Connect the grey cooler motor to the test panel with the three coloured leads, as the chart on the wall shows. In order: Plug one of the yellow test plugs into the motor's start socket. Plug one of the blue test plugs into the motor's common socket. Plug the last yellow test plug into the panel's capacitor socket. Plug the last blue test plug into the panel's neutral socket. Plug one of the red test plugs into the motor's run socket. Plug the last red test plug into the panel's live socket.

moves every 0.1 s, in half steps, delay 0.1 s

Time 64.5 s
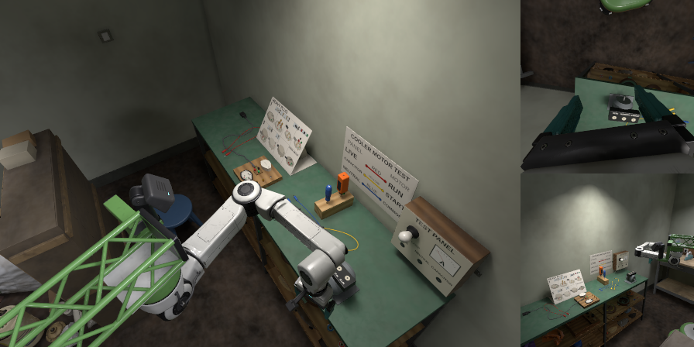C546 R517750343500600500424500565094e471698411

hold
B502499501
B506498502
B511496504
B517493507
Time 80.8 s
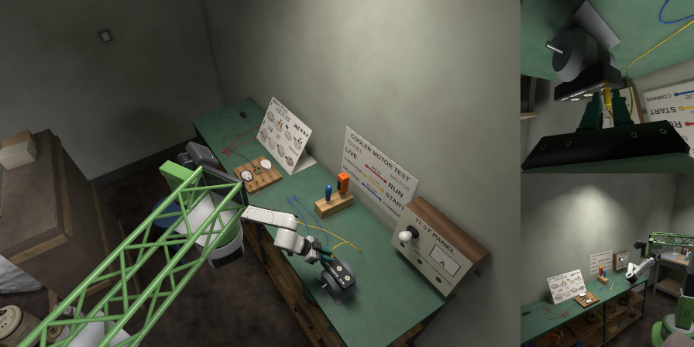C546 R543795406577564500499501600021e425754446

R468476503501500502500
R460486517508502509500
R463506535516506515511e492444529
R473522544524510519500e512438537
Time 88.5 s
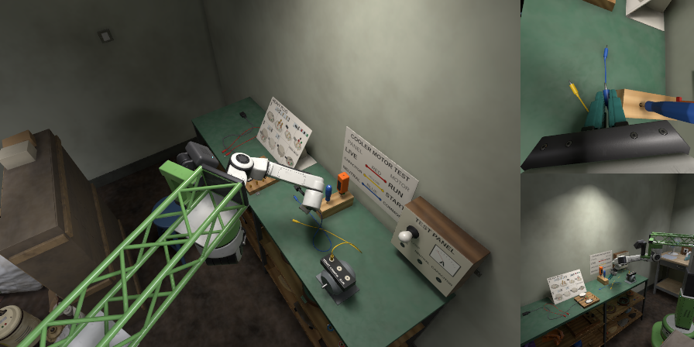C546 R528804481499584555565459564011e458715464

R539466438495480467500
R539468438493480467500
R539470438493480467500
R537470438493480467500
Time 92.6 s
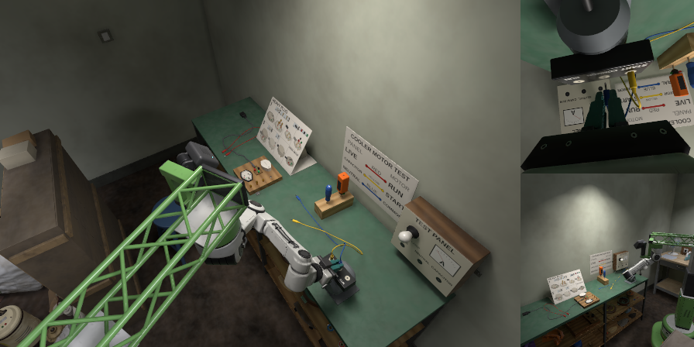C546 R549790396574551544449500586011e464762443

R498506499
R498510499
R499510498
R501506498
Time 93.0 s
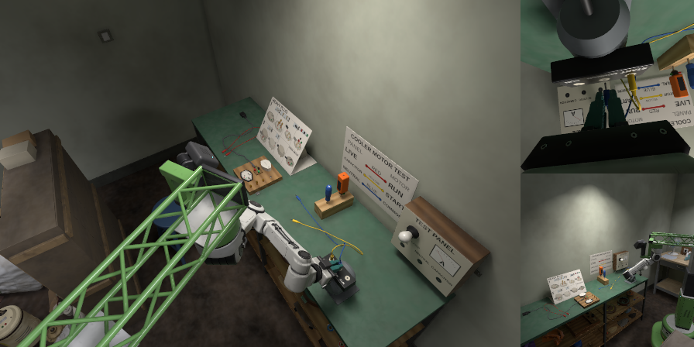C546 R549791396574551544449500586011e463763443

R500506500501500498500
R500508500
R500510500
R500514500
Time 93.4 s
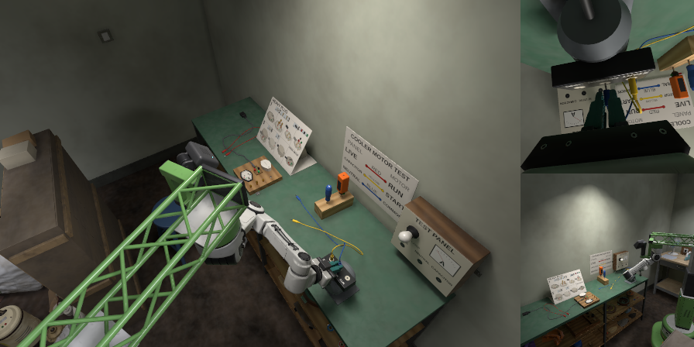C546 R549793395574550544449500586011e463763443

R500518500499500502500
R498520499499500504500
R498522499
R498526499
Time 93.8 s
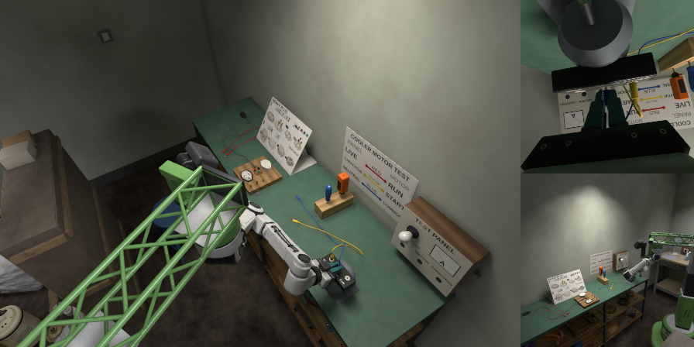C546 R549795395575550544449500586011e462763443

hold
R498516499
R498508499
R500498500498500506500
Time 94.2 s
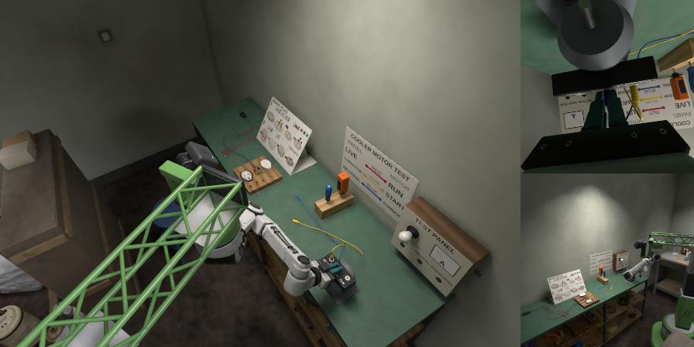C546 R549796395575549544449500586011e462764443

R500496500
hold
hold
R500496500501500498510
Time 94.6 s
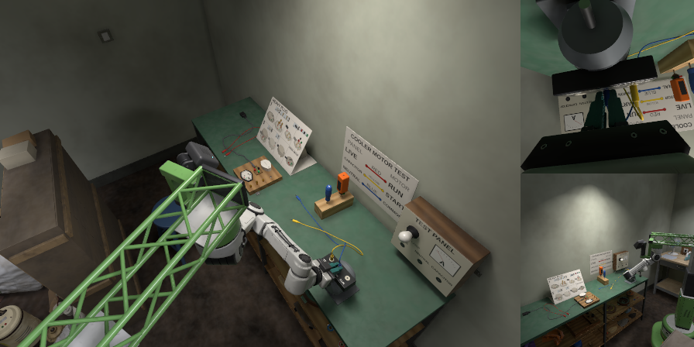C546 R549796395574551544449500586011e462764443

hold
hold
hold
hold
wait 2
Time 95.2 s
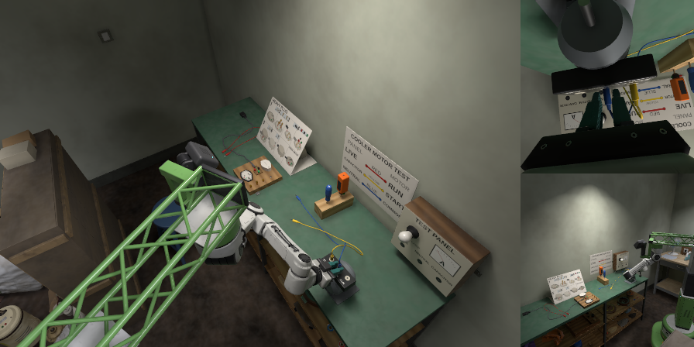C546 R549795396574551544449500586021e462764443

hold
R484490491
R469480485e500498500
R466482496501500504500
R471490514502500507500
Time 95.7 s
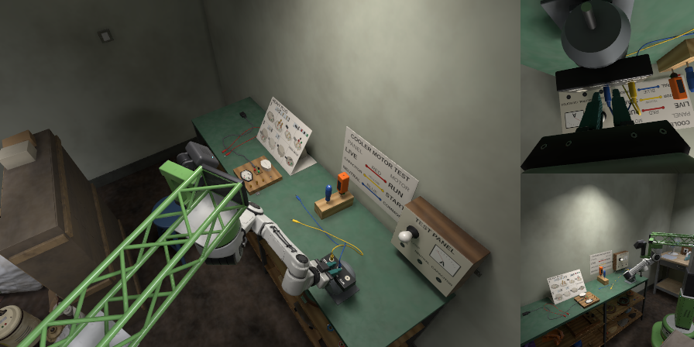C546 R546793394574551544449500586021e462764443

R474496524504500509500e489474524
R473498521502502509500e545424546
R472496531505502512511e592372562
R470496554508502523500e565370556
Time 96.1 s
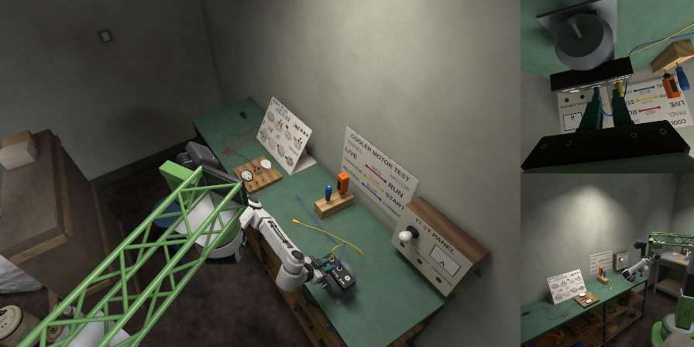C546 R539792398571554544451495587021e469748452

R465498569511504532500e504398545
R465504569510504536500e474420538
R467506563510506538500e477424529
R470506560510506538500e482426526
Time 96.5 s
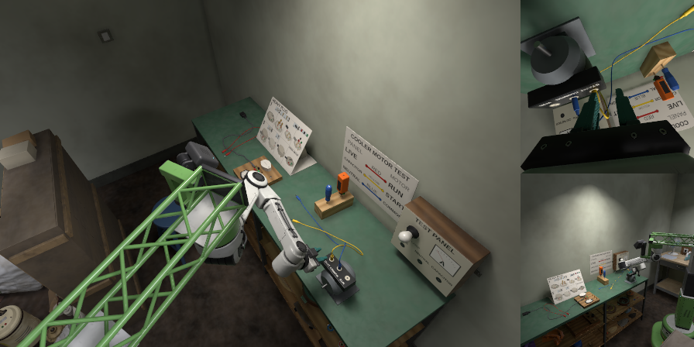C546 R533792410561564546455480587032e469733459

R471506558510508538500e484430520
R474506555508508536500e489430518
R476506553506508537500
R475506551506508537500
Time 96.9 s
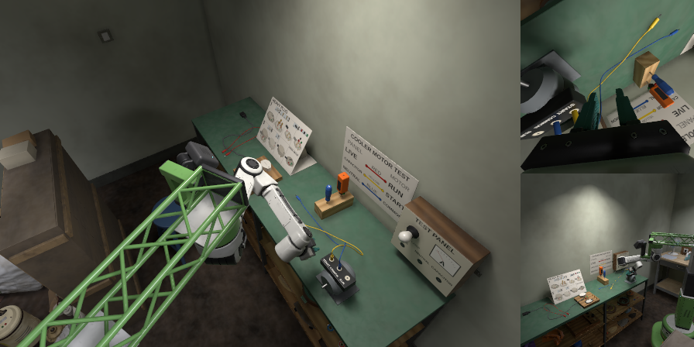C546 R526793423543576548469462587032e465714464

R475504551506510537500
R475506549506510537500
R477506550504510537500
R478506548502510536500e511446497
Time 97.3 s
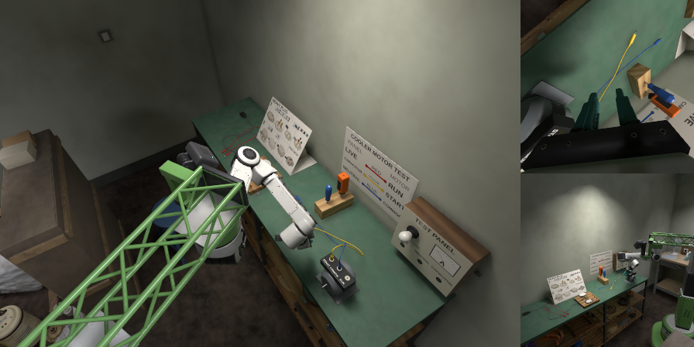C546 R522794433527583549485454587032e465706464

R478504548501510538500e514452496
R480506548501510538500e514462496
R480506548500510537500
R480506548500512537500
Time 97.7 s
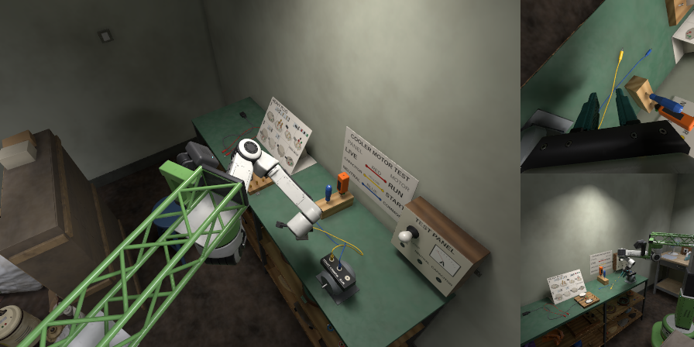C546 R517796443508587549504451587032e467696464

R480506548500512537500
R480508548498510537500
R481508551498510537500
R481508551496510536500
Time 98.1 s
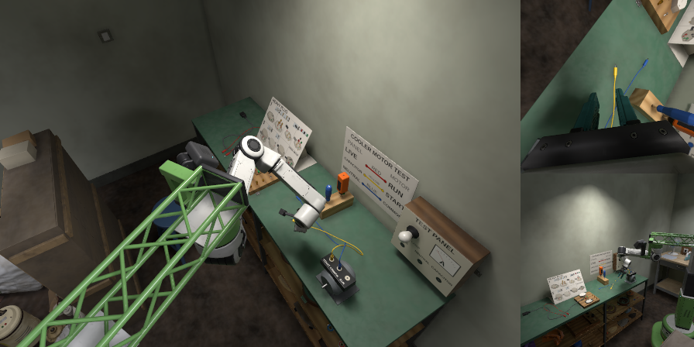C546 R513797453488587548524456586032e470692463

R483510551496510536500
R484512554496510536500e513522500
R486516554494512536500e503540503
R488520557494510536500e503556503
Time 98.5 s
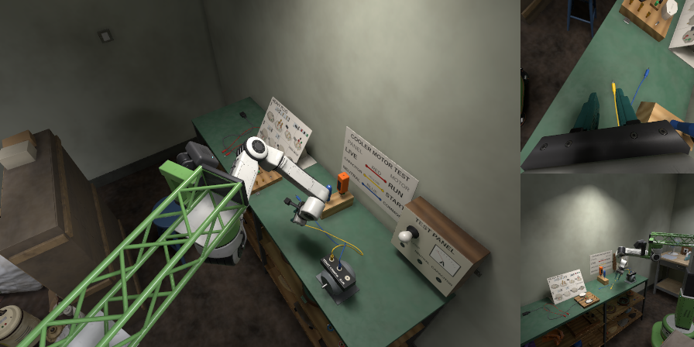C546 R509800464469583547541467585032e473694462

R493528554494510536500e513562500
R500538550492510535500
R507548542490508535500e540578485
R514556525492508533500e548578477
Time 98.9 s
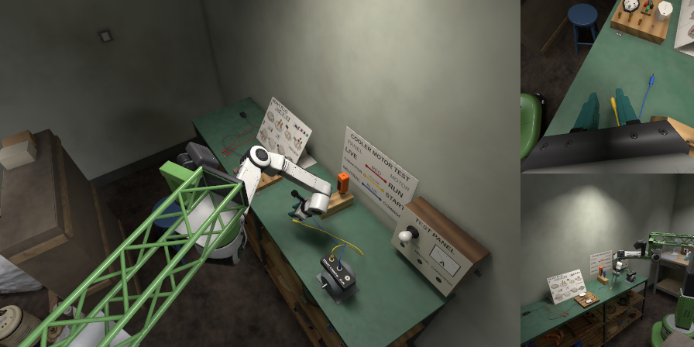C546 R508806475452575545553484583032e476706462

R512562510495506526500e550570473
R508552500497504516500e540550476
R502534501498502506500
R502516499499502502500
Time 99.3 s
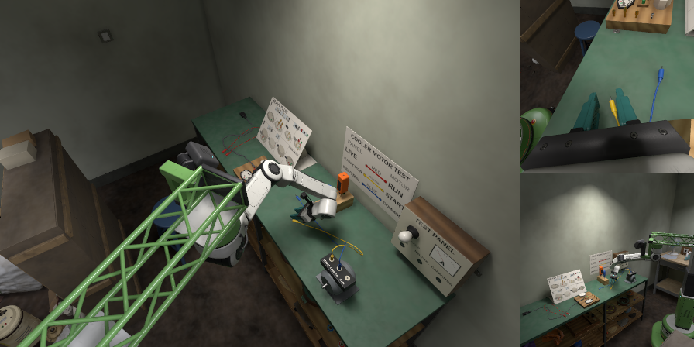C546 R510817479440567543558499582032e485721457

hold
hold
hold
hold
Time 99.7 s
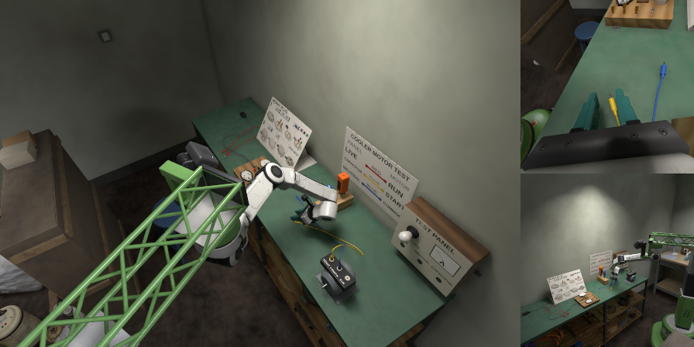C546 R510819478439567543558500581032e486723456

R501514504500500500495e492518498
R502530507e492538493
R502544507500498500500
R503546505
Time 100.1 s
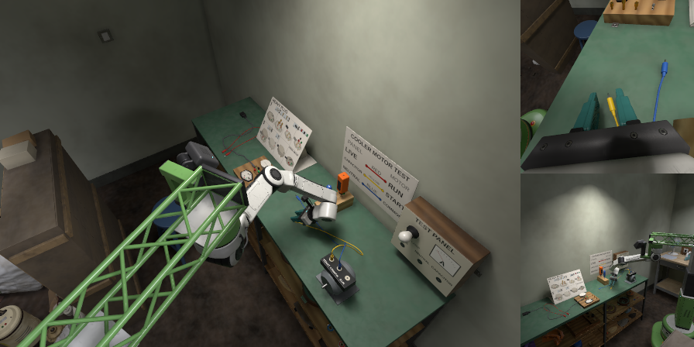C546 R510823480439567543558500581032e486727455

R503540503
R502530501
R500518500
R500510500
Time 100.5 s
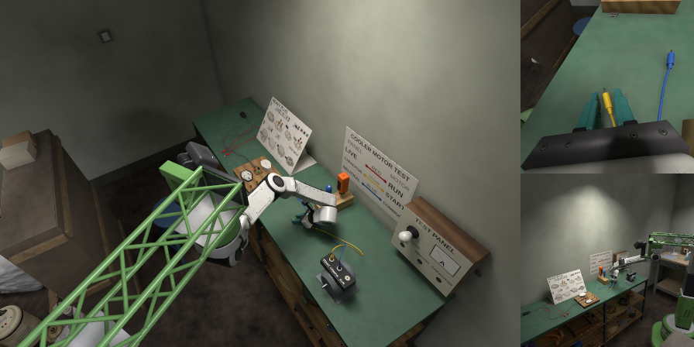C546 R511831480439566543557500582027e487734452

R500504500
hold
R500502500498500499473
hold
hold
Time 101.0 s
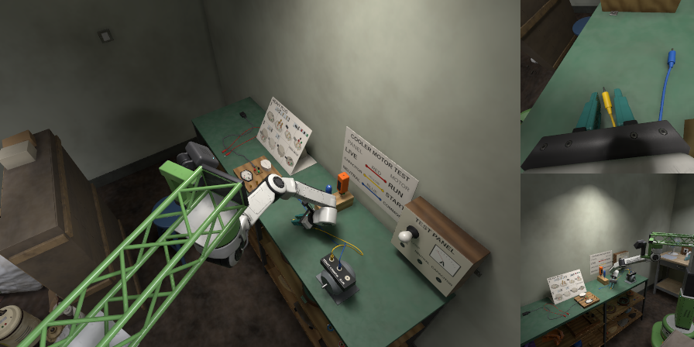C546 R511832480439566543558500582027e488735452

R501502498501500498500
hold
hold
hold
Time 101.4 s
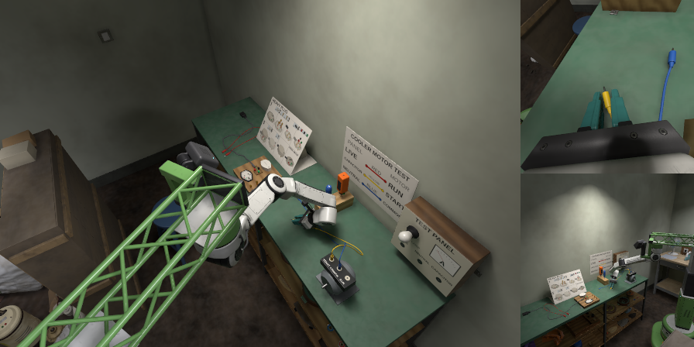C546 R511832480439567543557500582014e487735452

hold
hold
hold
R504482499498502499500
R515464492497504497500
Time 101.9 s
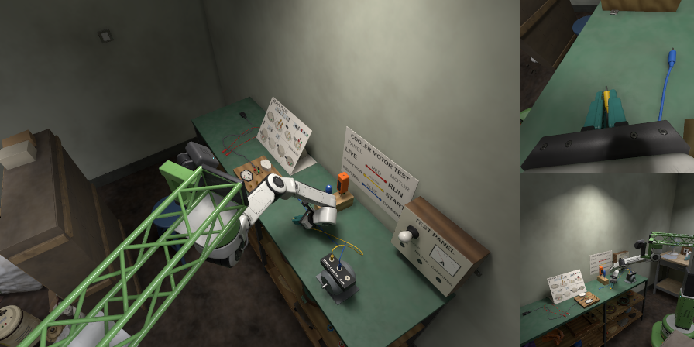C546 R511832480439567543558500582011e487735452

R540450476493508496500
R564452458486514492500e520460504
R582452447481520488500
R588454442479526486500
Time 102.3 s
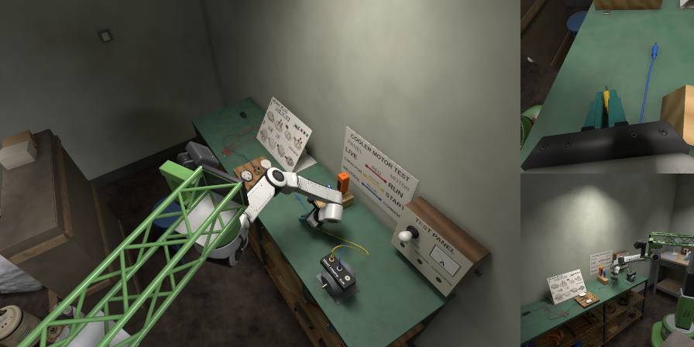C546 R521822474446573542564503577011e488728454

R586460440479528486500
R584464441480530484500e517470499
R579468442480530484500e515472498
R576468445482532484500e513476498
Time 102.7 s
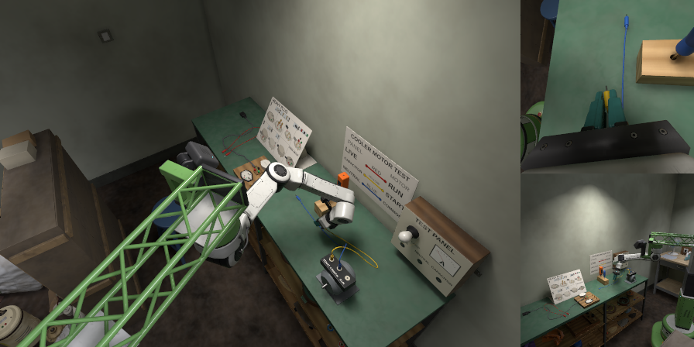C546 R539814462463584540579505561011e492721454

R574472447484532483500e509480498
R571474448487532482500e509482498
R570476447487534482500e511484497
R568478447489534482500
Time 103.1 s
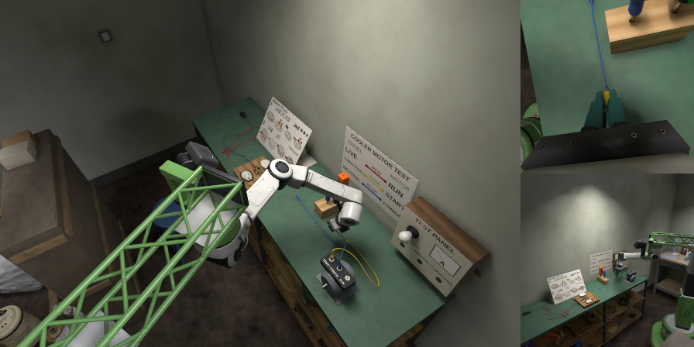C546 R554808451483591537591501541011e495716453

R566480446490534483500
R566480446491534481500
R566480446494534479500
R564482446495534480500e515492492
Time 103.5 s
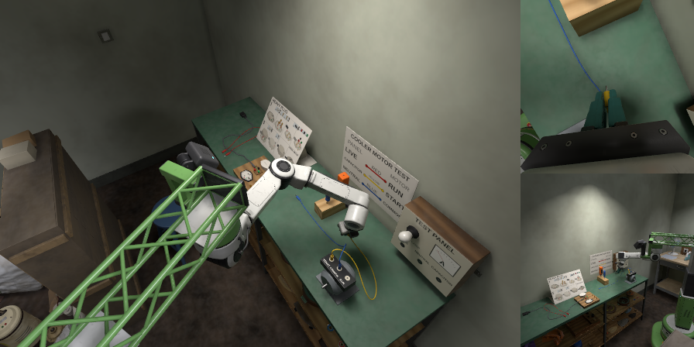C546 R568804440504595532598490517011e497715452

R564484446497536480500e517490490
R564484446500536479500
R562484443502534478500
R561486441502534478500
